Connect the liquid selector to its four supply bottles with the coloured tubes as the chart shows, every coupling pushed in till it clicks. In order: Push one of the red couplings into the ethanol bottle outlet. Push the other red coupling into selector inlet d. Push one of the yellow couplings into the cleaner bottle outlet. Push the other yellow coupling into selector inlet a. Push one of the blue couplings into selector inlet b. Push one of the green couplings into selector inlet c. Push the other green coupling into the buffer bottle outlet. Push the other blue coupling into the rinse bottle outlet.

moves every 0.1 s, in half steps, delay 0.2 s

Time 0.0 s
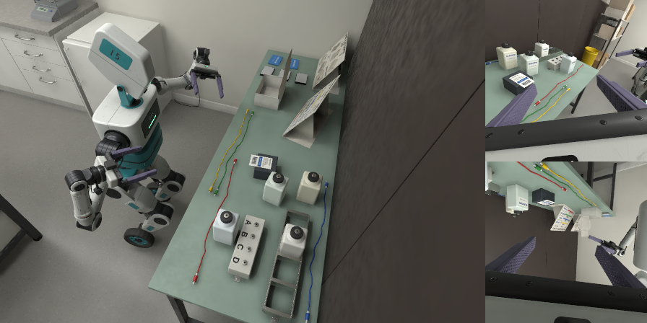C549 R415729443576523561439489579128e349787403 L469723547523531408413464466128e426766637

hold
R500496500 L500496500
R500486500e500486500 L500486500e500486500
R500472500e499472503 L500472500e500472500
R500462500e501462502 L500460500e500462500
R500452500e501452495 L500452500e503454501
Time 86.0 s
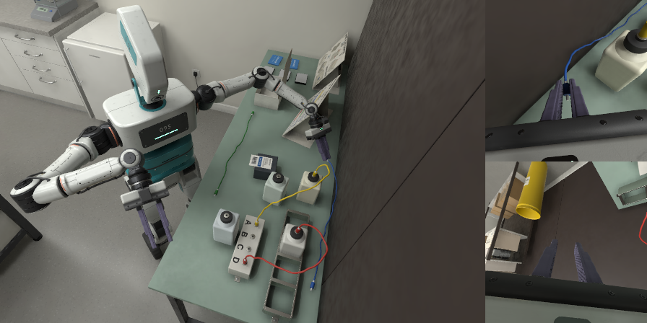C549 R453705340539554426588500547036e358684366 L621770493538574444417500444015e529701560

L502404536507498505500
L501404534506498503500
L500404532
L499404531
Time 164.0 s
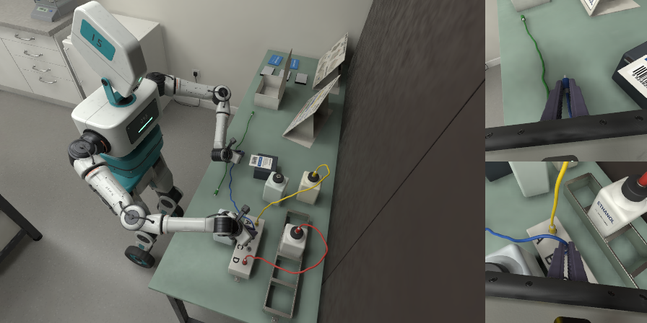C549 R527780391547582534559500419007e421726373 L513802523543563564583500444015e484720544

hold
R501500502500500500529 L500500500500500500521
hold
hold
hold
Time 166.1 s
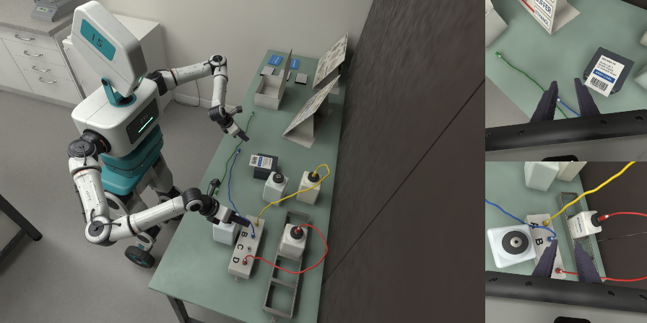C549 R515747386566574511566450444036e402716355 L516759514551582528543504410036e478692569

R482456489449480492500 L555396508502546471500
R480458486450480496500 L563396514499542466500
R479458487449480499500 L563394514495536464500
R476460486448478502500 L559392510494530465500
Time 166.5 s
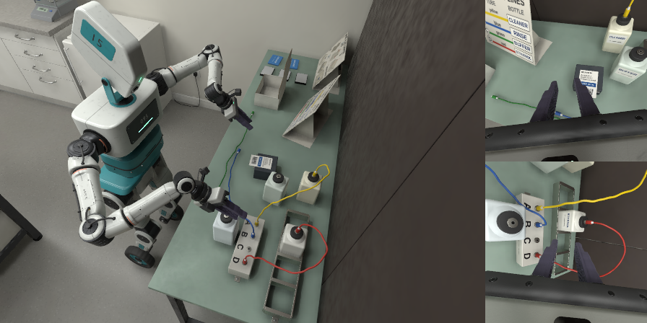C549 R512737385572569494566428478036e400710353 L523735512567574507507503400036e469687582

R476464486450478505500 L550394506493524472500e460504539
R474464487449478508500 L538416502496514484500
R473464493449478508500 L526448501
R473462497450478510500 L513478499
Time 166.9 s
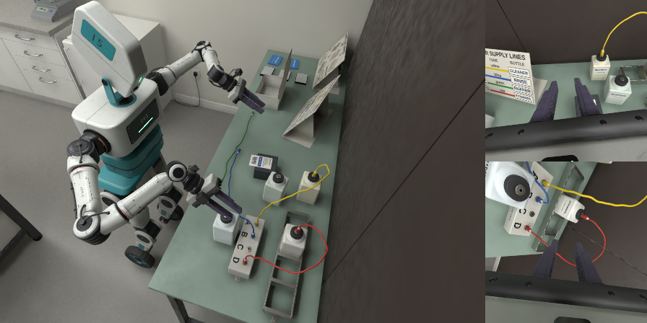C549 R506728382574564480567428518036e398705352 L535711514582555486483500401036e458689594

R472462500452478513500
R471460502451478514500 L500500500499500498500
R471458502452478516500e496460500
R470452501453478518500
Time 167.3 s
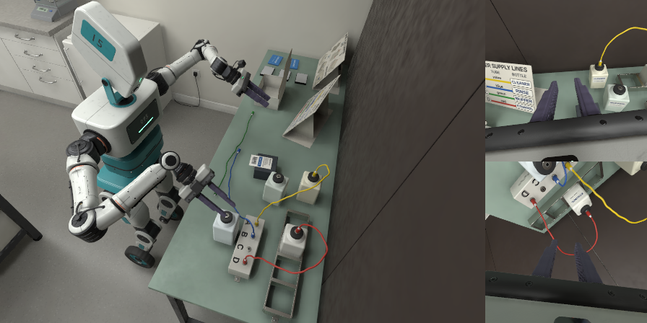C549 R500719381574559470565446554036e397699352 L539704514583554484481500402036e458688593

R469450502453478518500
R467458503455478519500
R468466500460480518500
R479482500476488511500
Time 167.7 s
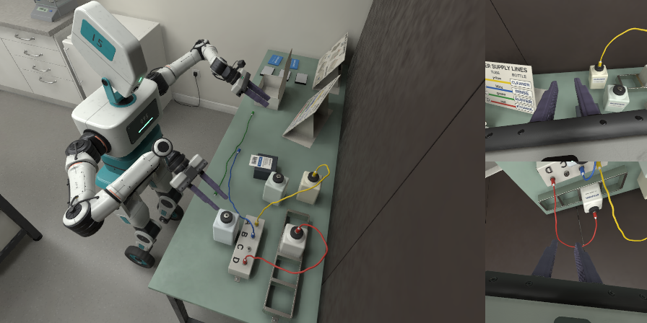C549 R494709381574555461557479579036e397690352 L539704514583553484481500402036e458688594

hold
hold
R500500500500502500500
hold
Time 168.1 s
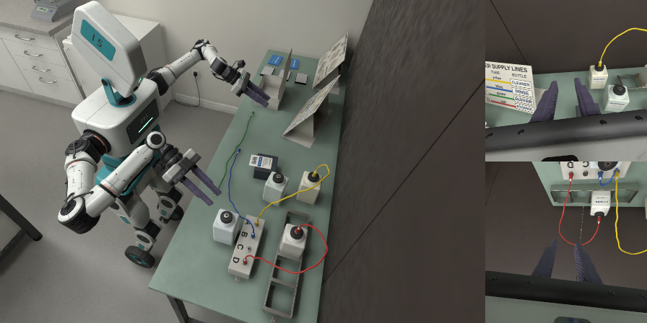C549 R489704381573553458550500587036e395687352 L539704514583553484481500402036e458688594

R500500500
B500500499
B500500494
B500500484
